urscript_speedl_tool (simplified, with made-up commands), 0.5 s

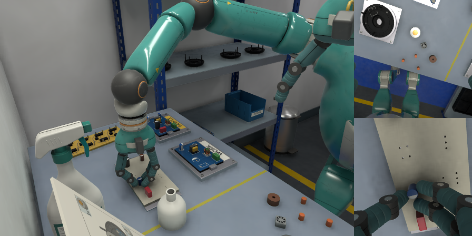R -102 405 490, -1 100 0, 93 0 38, 6, tips 0 -14 146, 12 12 147, -12 7 147. L 219 154 338, 0 100 0, -73 0 68, 126, tips 0 75 145, 12 -74 147, -12 -74 147. Camera 435, -1 44 90, 100 3 0

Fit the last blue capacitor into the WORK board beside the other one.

right: speedl(in_tool([0.000, 0.000, -0.010, 0.00, 0.00, 0.00]), a=5)
right: rq_move(255)
right: set_thumb([0.000, 0.015, -0.003])
right: set_index([0.000, -0.008, -0.003])
right: set_middle([0.000, 0.000, -0.002])
left: speedl(in_tool([0.000, 0.000, 0.000, 0.00, 0.00, 0.00]), a=5)
left: rq_move(0)
left: set_thumb([0.000, 0.000, 0.000])
left: set_index([0.000, 0.000, 0.000])
left: set_middle([0.000, 0.000, 0.000])
